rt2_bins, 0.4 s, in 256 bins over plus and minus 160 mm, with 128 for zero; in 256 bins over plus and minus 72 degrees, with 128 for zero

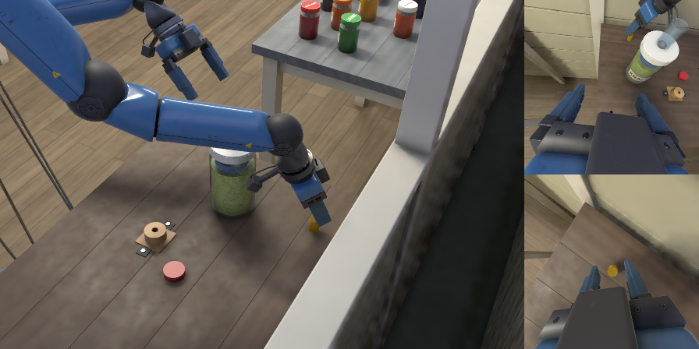R 655 -324 59, 40 1 -92, 2 -100 0, 46. L 501 -19 185, 43 -56 -71, -79 -61 0, 94. Base. Camera 272 -1118 916, 24 71 -66, 96 -28 3

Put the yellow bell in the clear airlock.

0 129 129 116 128 128 128 202 128 128 128 128 128 128 0 128 128 128
